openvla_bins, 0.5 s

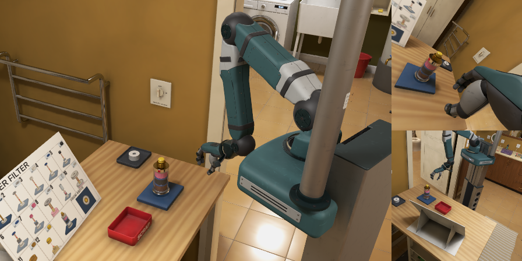R 35 132 1490, -20 75 64, -55 -62 56, 41, tips 16 21 124, 21 76 125, 4 79 125. Base. Camera 1020, 5 -87 -50

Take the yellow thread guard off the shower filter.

42 89 122 107 109 89 133 127 111 131 128 139 130 128 134 129 128 128 128
